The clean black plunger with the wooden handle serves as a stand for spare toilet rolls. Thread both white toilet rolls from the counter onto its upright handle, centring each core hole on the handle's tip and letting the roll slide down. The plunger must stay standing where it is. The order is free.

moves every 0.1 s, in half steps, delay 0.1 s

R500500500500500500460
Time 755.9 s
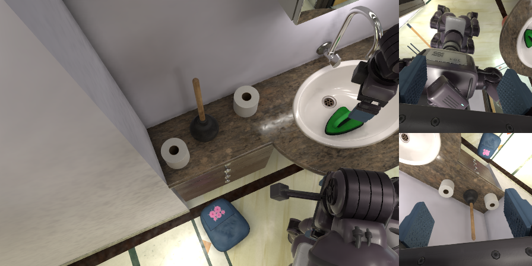C569 R579663329501600500461500408094e655659334 L547660268500600499539501592094e539643187

R498504499498504496460
R498508496497510491460e493488485
R493518493494520484500
R486530488491532482462e480490491
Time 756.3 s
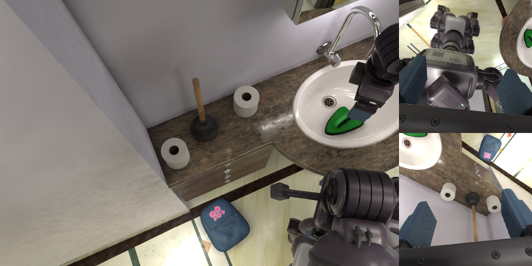C569 R579665328506600497454500411073e654657332 L547660268500600499539501592094e539643187

R478544487489544480500e471502514
R471558489486552478500e467512533
R468564490483558479500e468522546
R468566490481560482500e471530548
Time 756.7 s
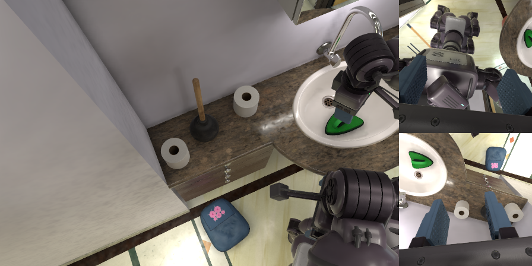C569 R573676326518597484427502432049e647659337 L547660268500600499539501592094e539643187

R469564493479562485500e480528542
R469564496476560486500e488532542
R468562500473560486500e496532541
R471560504472560488500
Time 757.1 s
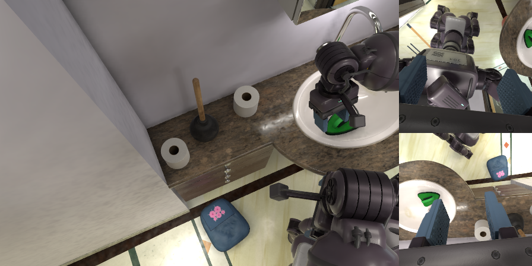C569 R567689324517590461405504468049e644665346 L547660267500600499539501592094e539643187

R470558508471560492500
R469560510471560497500
R471558514470558498500
R472556519470558501500e533556540
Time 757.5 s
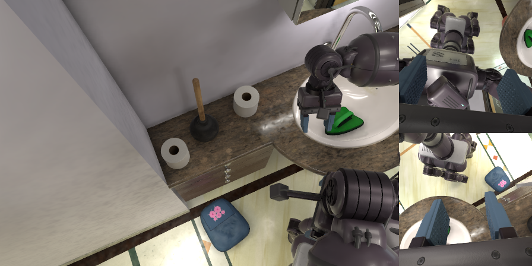C569 R561701326499579439401506509049e648674353 L547660267500600499539501592094e539643187

R474550521472554505500e536556535
R476542520478548507500e536560535
R479536520481540506500e531554529
R482536519483538507500e531520504
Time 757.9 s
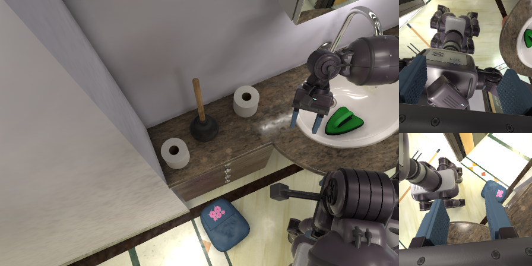C569 R556710330474568431409507541049e655685360 L547660267500600499539501592094e539643187

R481538521484540509500e533482477
R481536523484544509500e533468467
R478542531485550511500e529474469
R476550542485556514500e529482472
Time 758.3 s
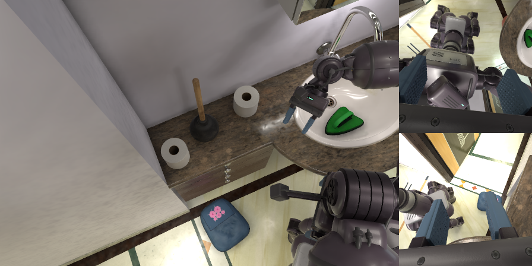C569 R552718335449557436426508566049e661681355 L547660267500600499539501592094e539643186

R476554549487562515500
R478554553490564515500
R478554556494564513500
R479558561496566509500
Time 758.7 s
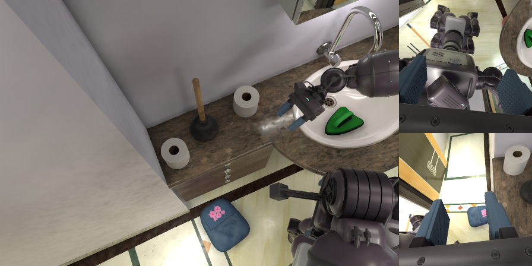C569 R548729346421547461460508591049e666681352 L547660267500600499539501592094e539643187

R480560564498566506500
R482560568498568503500
R485560567500568500500
R485560570500568497500
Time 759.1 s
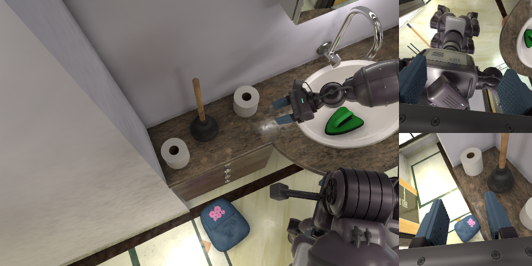C569 R544741359410545501506509599049e664684356 L547660267500600499539501592094e539643187

R487562571499566494500e455526537
R489564575497566493500e457554551
R492568578496568492500
R494570579494568491500
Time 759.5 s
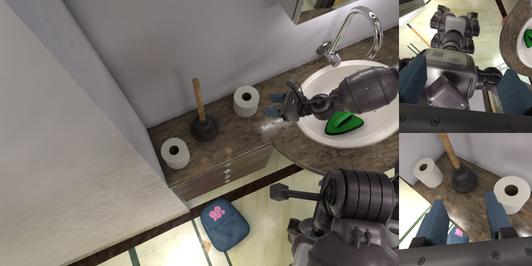C569 R542754374423549540551509586049e656694365 L547660267500600499539501592094e539643186

R496574580493568493500
R493576583492568494500
R492580582495568497500
R491582579498566499500e431644522
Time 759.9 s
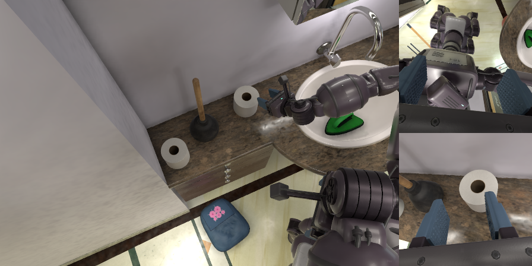C569 R542770390451555568584508553049e647727377 L547660268500600499539501592094e539643187

R491584572502562501500
R490578564502554501500
R487570550502538501500
R486558541502520501500
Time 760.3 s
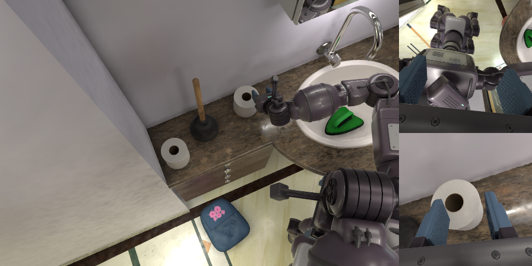C569 R540785403479555581598508520049e634748378 L547660268500600499539501592094e539643187

R487548530
R488536521
R492524511
hold
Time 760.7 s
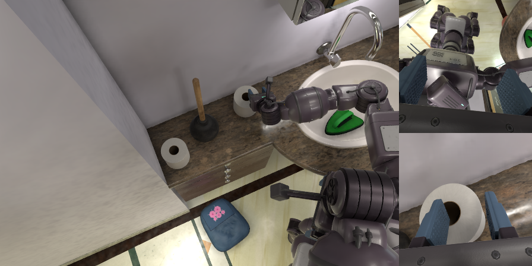C569 R537793408481555582598508517049e631754377 L547660268500600499539501592094e539643187

hold
hold
R499510516
R497522532
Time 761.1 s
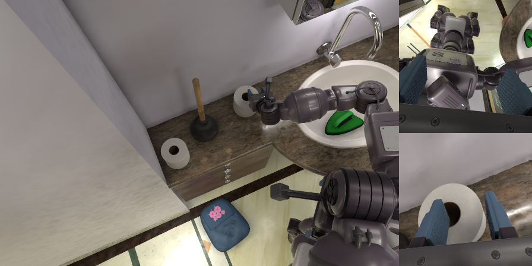C569 R537794409481554582598508517049e631754377 L547660267500600499539501592094e539643187

R498528528
R499524509
R500520500
R500518500502500501493
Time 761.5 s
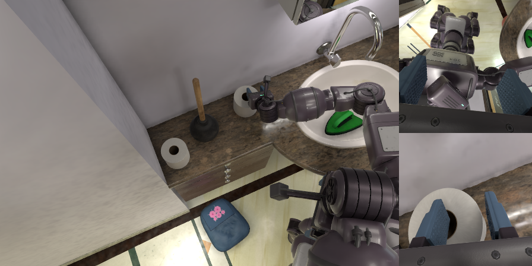C569 R537799412481554582598508517049e630757376 L547660267500600499539501592094e539643187

R500514500
R498508499
R498502499
hold
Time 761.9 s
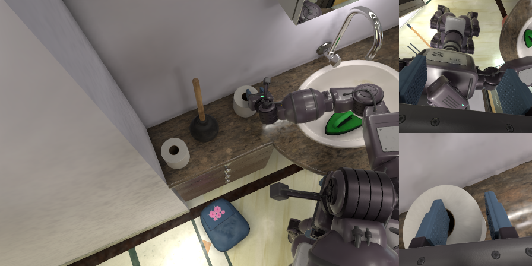C569 R536801412481554582598509517042e630758376 L547660267500600499539501592094e539643187

R500502500500500500493
hold
R500502500498500499493
hold
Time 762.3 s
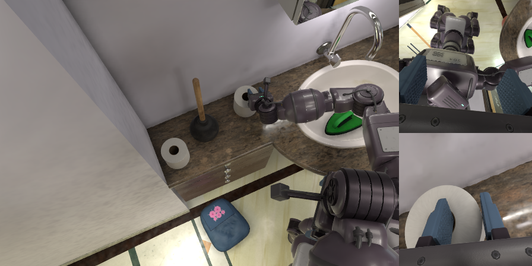C569 R537801412481554582598509517038e630758376 L547660267500600499539501592094e539643187

R500502500
R500502500500500500493
hold
R498500499
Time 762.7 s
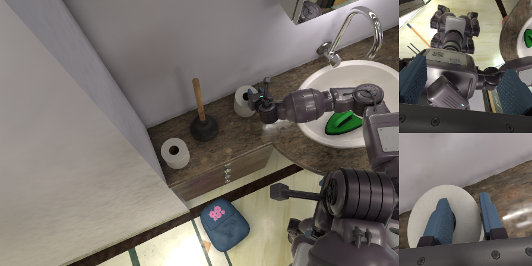C569 R537801412481554582598509517036e630758376 L547660267500600499539501592094e539643187

R498492496501498498492
R493478493
R489460488
R485442483
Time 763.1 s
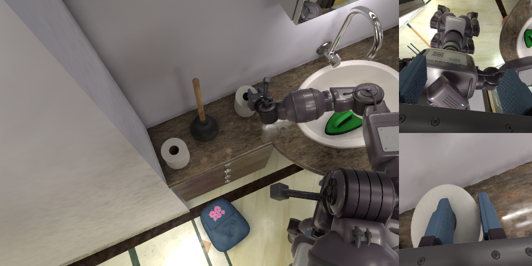C569 R535797411481554582598508518033e629756376 L547660268500600499539501592094e539643187

R482422477499498502500
R479410474499496502492
R477398467
R475394463500496500500
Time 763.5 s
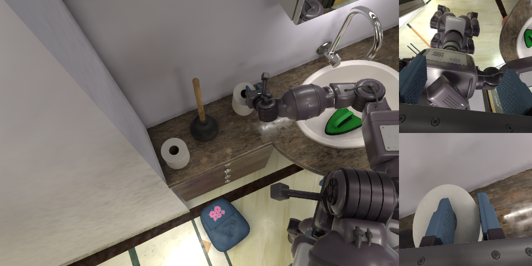C569 R532780405479554581598509520032e627750378 L547660268500600499539501592094e539643187

R475390463500494500500
R475392463500492500500
R475390463502492501500
R475390463502492501500
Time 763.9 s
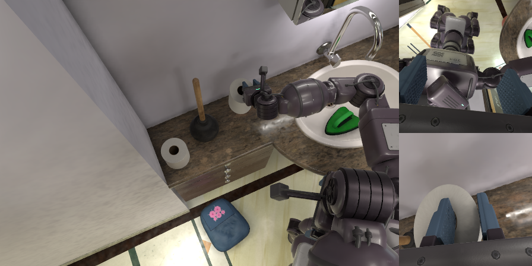C569 R526758398475554580597508525032e622743378 L547660268500600499539501592094e539643187

R473390462500492500500
R473390462499490502500
R472390463499488502500
R472392463500488500500
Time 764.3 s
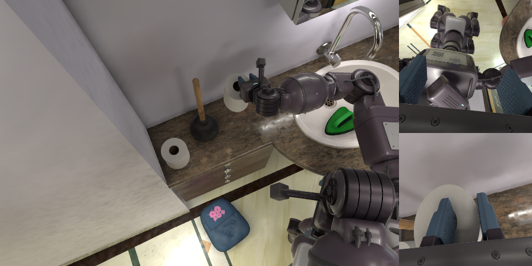C569 R521735390469554578595509531032e614736378 L547660268500600499539501592094e539643187

R469390464500486500500
R466390464500484500500
R464392468500482500500
R460392470500482503500
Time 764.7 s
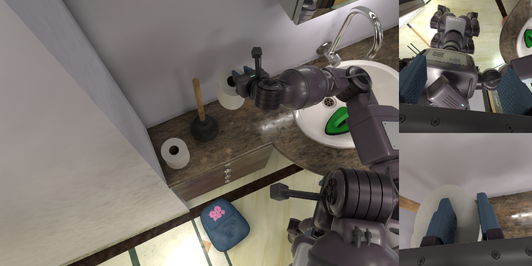C569 R514713383461555574591508541031e604728376 L547660268500600499539501592094e539643187

R454394475500482503500
R447398482500480500500
R432408496500478500500
R422424514502478501500
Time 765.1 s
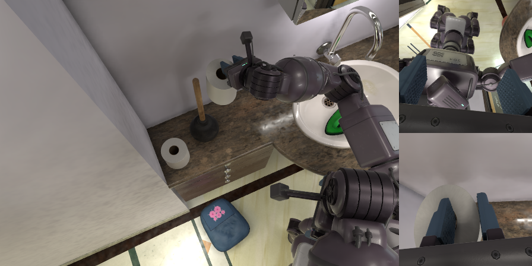C569 R503692379451555568584508554031e591719371 L547660267500600499539501592094e539643187

R419456532502480501500
R423488544502484501500
R439510545502490501500
R459516537
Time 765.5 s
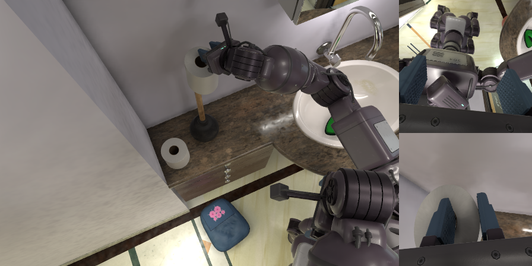C569 R488687387444555562577508563031e582715366 L547660268500600499539501592094e539643187

R481510521
R495504507
hold
hold
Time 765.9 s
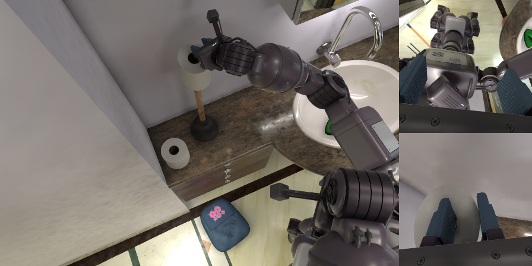C569 R485688389443554562577508563031e580716366 L547660267500600499539501592094e539643187

hold
hold
R499510504
R499524509
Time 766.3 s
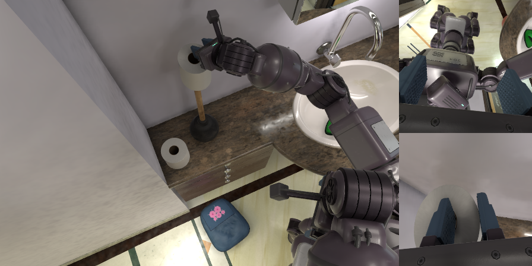C569 R485689389443554562577508563031e581716366 L547660267500600499539501592094e539643187

R497540508
R499550504
R502562501
R504572501
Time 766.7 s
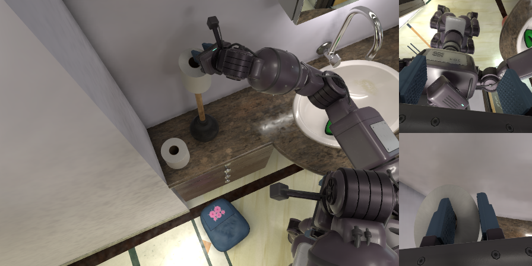C569 R485699391443554562577508563031e583722368 L547660268500600499539501592094e539643187

R504574501
R503570502
R502562504
R502556501
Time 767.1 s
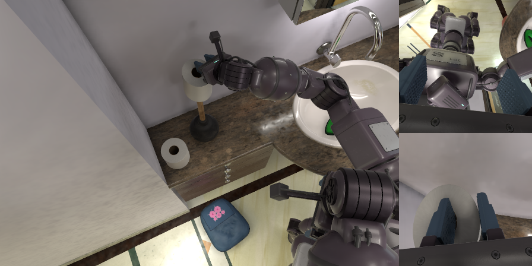C569 R486713391443554562577508563031e588729371 L547660268500600499539501592094e539643187

R500554500
R500558500
R500564500
R499570502
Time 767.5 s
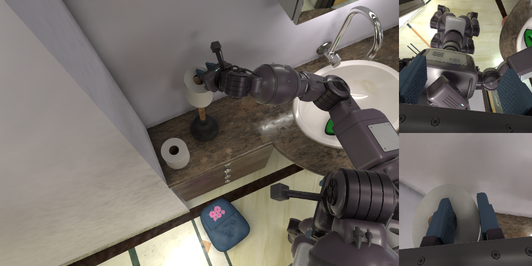C569 R486724390442553562577510563032e591735372 L547660267500600499539501592094e539643187

R500588503
R501606506
R498614506502498494500
R499598504
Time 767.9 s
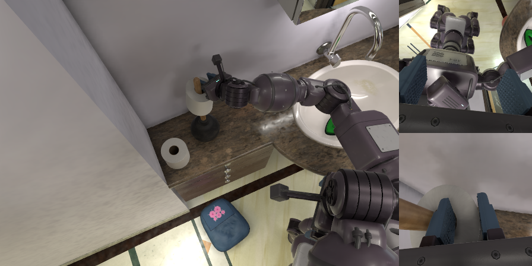C569 R486741391442553561576511564032e595743373 L547661268500600499539501592094e538643187

R502600501
R496602502e507550493
R498610503
R498602503
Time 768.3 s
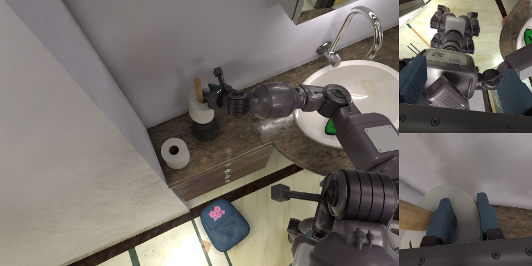C569 R486759391441553561576511564032e597752372 L547660267500600499539501592094e539643187

R500586503
R495562504502502494510
R498516503
hold
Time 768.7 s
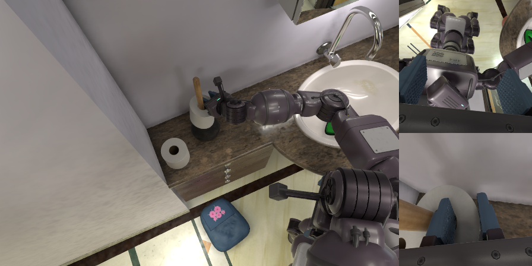C569 R486770390442554561577510563031e598757371 L547660267500600499539501592094e539643187

R499508504502500497500
hold
hold
hold
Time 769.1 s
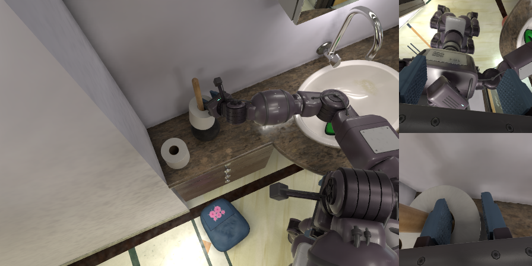C569 R486771391443554562577509564041e598757371 L547660267500600499539501592094e539643187

hold
hold
hold
hold
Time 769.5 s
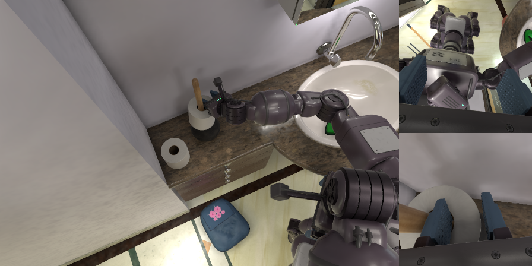C569 R486771391443554562577509564041e598757371 L547660267500600499539501592094e539643187

R502484501
R507466505
R527456507
R542462502
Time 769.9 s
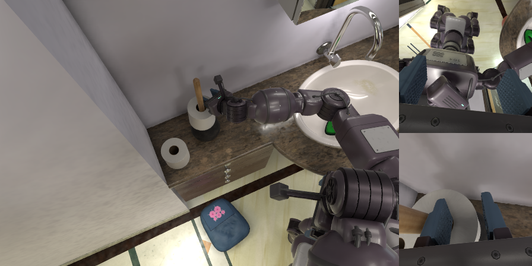C569 R488766392443554562577509564042e600754372 L547660267500600499539501592094e539643187

R525474478502504501500
R487484449503508502508
R458492424508512506500
R451492417515514510500
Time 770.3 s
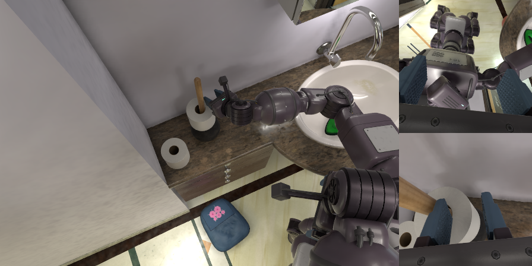C569 R488761383445551566580509560041e597754371 L547660267500600499539501592094e539643187

R448496413520516514500
R447502415521518515500
R442514418515518510500
R442526423505518503500
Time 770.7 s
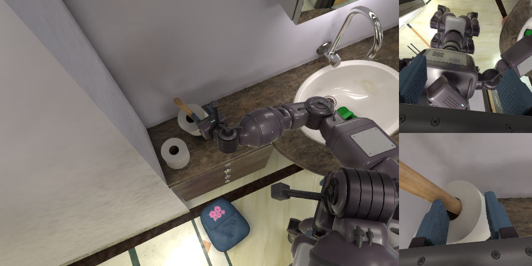C569 R478762366449537578585509551050e580759362 L547660267500600499539501592094e539643187

R443542431493518495500
R445560440482516490500
R447576451478514490500
R452584464478514490500
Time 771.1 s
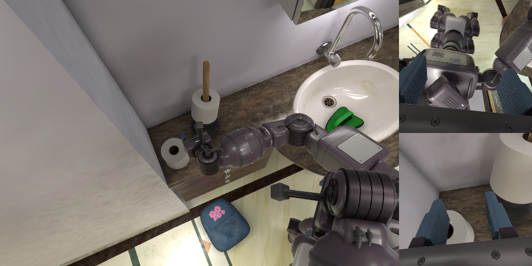C569 R466773354461546580591509540050e564763348 L547660267500600499539501592094e539643187

R461586475483512493500
R469578486488510496500
R479562492
R485544497
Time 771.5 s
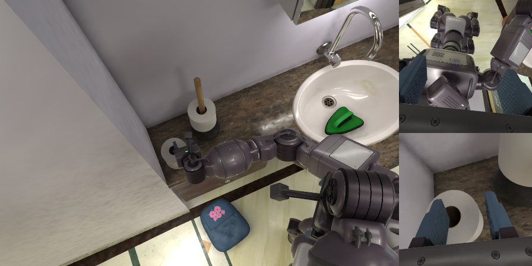C569 R459788350468554578594509532050e557767337 L547660267500600499539501592094e539643187

R493526500500500500500
hold
hold
hold
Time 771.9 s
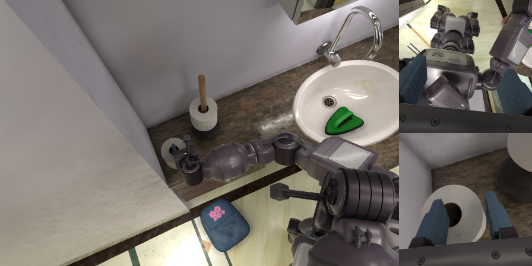C569 R458791350468554578594509532050e557768336 L547660267500600499539501592094e539643187

hold
hold
R500500500
hold
